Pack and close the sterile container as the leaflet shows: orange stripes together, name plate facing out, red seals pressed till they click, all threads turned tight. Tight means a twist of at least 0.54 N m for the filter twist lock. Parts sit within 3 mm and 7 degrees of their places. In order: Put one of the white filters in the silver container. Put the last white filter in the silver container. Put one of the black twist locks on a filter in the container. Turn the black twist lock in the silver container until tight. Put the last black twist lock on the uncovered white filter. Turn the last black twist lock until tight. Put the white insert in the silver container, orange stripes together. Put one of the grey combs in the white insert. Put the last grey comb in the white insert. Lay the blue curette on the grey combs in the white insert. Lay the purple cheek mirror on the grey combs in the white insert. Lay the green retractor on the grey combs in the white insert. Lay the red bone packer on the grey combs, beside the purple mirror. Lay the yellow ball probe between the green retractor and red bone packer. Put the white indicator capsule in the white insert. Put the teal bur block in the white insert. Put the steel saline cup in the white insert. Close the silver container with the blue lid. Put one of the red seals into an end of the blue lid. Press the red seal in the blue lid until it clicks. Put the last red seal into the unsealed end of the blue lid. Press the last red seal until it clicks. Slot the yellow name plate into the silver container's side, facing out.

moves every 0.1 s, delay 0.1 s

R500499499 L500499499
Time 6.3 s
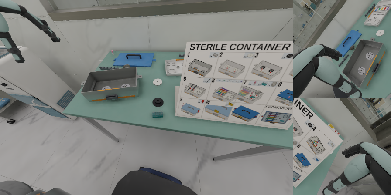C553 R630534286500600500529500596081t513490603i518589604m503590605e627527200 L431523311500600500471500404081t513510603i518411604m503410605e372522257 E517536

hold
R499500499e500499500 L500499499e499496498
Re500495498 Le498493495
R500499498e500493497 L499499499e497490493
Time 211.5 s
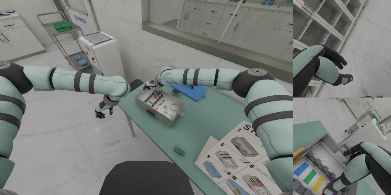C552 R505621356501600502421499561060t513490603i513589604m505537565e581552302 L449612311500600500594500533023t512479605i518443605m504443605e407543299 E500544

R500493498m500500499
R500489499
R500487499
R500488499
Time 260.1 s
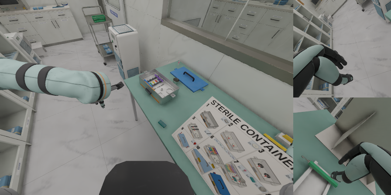C552 R638623262494600497413493452013t513521605i513557606m506536562e631531234 L449588311500600500576500435023t512479605i518443605m504443605e394533290 E500544

hold
hold
hold
hold
R498498500
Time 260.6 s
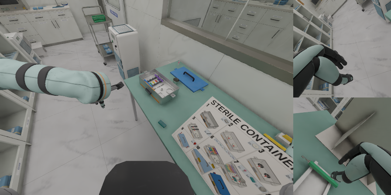C552 R638623262494600496413493451013t513521605i513557606m506536562e631531234 L449588311500600500576500435023t512479605i518443605m504443605e394533290 E500544

hold
hold
R499500499
R499507498
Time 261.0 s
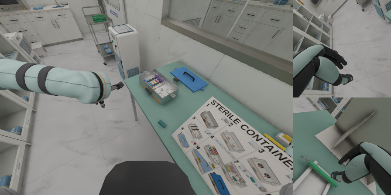C552 R638623262494600496413493451013t513521605i513557606m506536562e631531234 L449588311500600500576500435023t512479605i518443605m504443605e394533290 E500544

R499515498
R499518499501500499500
R499516500
R499508499
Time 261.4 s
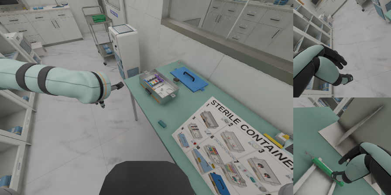C552 R638630262494600497413493451013t513521605i513557606m506536562e632534237 L449588311500600500576500435023t512479605i518443605m504443605e394533290 E500544

R499501499
hold
hold
R499505499500501500500
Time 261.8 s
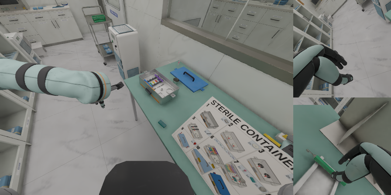C552 R637632262494600497413494451013t513521605i513557606m506536562e632536238 L449588311500600500576500435023t512479605i518443605m504443605e394533290 E500544

R498511498499501501500
R498512498
R499509499
R500507499
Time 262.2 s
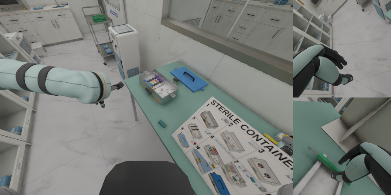C552 R637637262493600496413492452013t513521605i513557606m506536562e632539240 L449588311500600500576500435023t512479605i518443605m504443605e394533290 E500544

R499506499
hold
hold
Rt500504500i500496500
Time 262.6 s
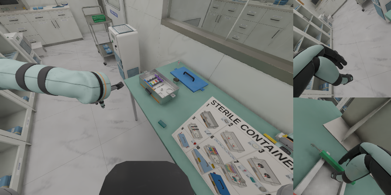C552 R637640262493600496413492452013t513521605i513557606m506536562e632541242 L449588311500600500576500435023t512479605i518443605m504443605e394533290 E500544

Rt500507500i500494500
R499499499i500494500
Rt500506500i501494500
Rt500506500i501494500
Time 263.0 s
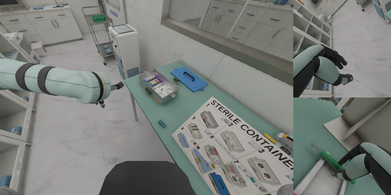C552 R637640262493600496413492452004t513527605i513552606m506536562e632541242 L449588311500600500576500435023t512479605i518443605m504443605e394533290 E500544

Rt500502499i500497499
Rt500504498i500495498m500500499
Rm500500498
Rt500507499i501495499
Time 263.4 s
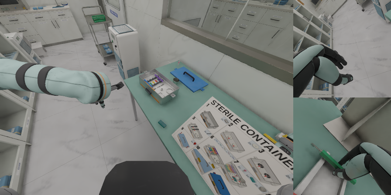C552 R637640262493600496413492452002t513528605i513549606m506536562e632541242 L449588311500600500576500435023t512479605i518443605m504443605e394533290 E500544

Rt500506499m500500498
hold
R499496499
R499487499
